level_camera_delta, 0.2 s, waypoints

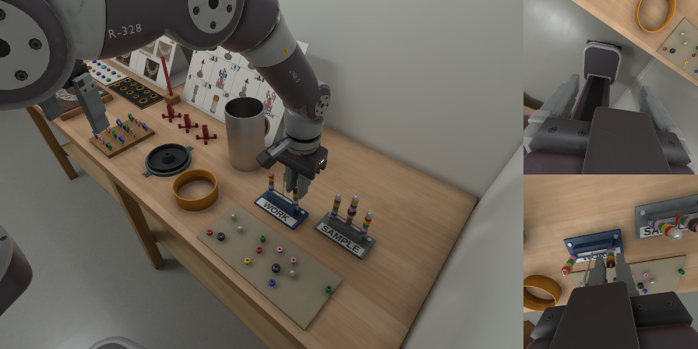R 72 497 463, 0 100 0, 75 0 -66, 19. L -321 299 449, 0 100 0, 93 0 -37, 94. Base. Camera 592, -1 70 71, 100 1 0

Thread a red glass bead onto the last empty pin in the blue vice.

R500500500500500500509 L500500500 B500500500
